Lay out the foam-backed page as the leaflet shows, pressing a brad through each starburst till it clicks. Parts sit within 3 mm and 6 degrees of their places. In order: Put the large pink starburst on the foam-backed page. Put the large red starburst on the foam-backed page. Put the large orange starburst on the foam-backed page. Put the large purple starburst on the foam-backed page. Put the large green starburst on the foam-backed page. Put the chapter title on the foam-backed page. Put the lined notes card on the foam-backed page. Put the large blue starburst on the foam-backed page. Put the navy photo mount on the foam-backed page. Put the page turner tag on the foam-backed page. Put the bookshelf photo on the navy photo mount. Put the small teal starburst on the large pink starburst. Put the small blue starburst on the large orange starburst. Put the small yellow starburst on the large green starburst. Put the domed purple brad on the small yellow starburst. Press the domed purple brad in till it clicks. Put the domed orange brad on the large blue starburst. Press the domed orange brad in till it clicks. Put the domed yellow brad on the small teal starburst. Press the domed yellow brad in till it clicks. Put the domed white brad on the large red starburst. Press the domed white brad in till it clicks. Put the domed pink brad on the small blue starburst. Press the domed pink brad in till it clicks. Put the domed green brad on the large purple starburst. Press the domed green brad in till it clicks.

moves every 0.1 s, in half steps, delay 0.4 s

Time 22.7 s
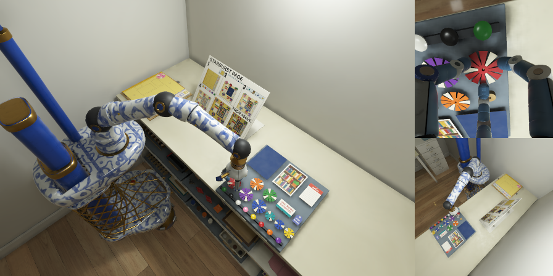C552 R527731371500600500494500600044t500471646i526515647m473515646e457650409

R450498597499504502500e465442574
R449498599499506502500e463450574
R449498599501506503500e459456566
R449498599501504503500
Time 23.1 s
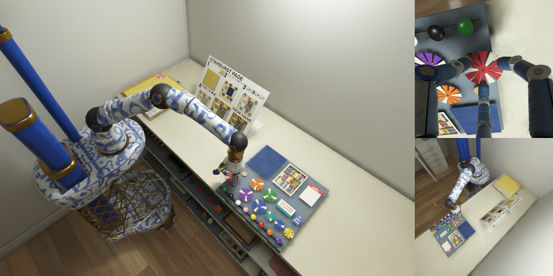C552 R523727378500600500496500600044t500471646i526515647m473515646e454642415

R449498599499504502500
R452498597499504502500
R451498599501506503500
R450500597502506501500
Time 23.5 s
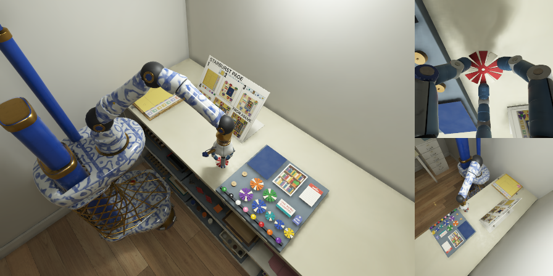C552 R513727398501600500500500600044t500471646i526515647m473515646e446631430

R450500597500504500500e453478547
R449498599499504502500e453482549
R452498597501506503500e455484541
R453500596502506501500e455486537
